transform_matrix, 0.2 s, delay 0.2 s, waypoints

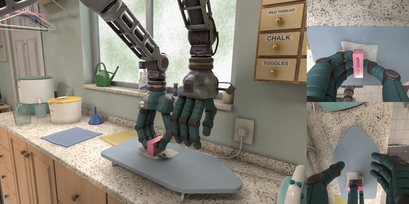R 711 -350 213, 1 0 -100, -100 4 -1, 98, tips 0 -65 232, 37 62 235, 0 61 235, -37 62 235. L 736 -136 119, 0 0 -100, 0 -100 0, 30, tips 0 32 232, 37 -28 234, 0 -27 235, -37 -26 235. Camera 33 -709 485, 75 63 -20, 65 -76 0
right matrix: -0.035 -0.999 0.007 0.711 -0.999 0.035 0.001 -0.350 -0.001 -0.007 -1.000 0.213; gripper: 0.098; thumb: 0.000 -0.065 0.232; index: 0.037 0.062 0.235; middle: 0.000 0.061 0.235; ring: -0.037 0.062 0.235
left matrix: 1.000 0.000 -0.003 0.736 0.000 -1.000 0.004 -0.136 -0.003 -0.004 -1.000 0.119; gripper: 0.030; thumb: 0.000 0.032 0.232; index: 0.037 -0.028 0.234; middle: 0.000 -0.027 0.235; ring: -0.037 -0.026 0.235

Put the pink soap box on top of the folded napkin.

right matrix: -0.036 -0.999 0.006 0.711 -0.999 0.036 0.000 -0.350 -0.001 -0.006 -1.000 0.212; thumb: 0.000 -0.064 0.232; middle: 0.000 0.062 0.235
left matrix: 1.000 0.001 -0.003 0.735 0.001 -1.000 0.004 -0.136 -0.003 -0.004 -1.000 0.118; gripper: 0.033; thumb: 0.000 0.033 0.232; index: 0.037 -0.029 0.234; middle: 0.000 -0.029 0.235; ring: -0.037 -0.028 0.235
